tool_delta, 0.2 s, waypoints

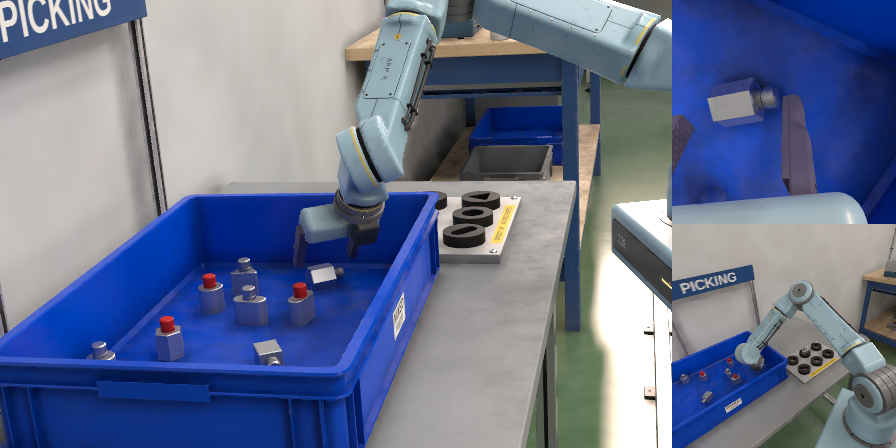R -21 483 1397, -20 84 51, 94 1 35, 70. Base. Camera 542, -2 30 95, 100 8 0

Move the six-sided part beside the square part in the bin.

R498499503500501500500 B500500500
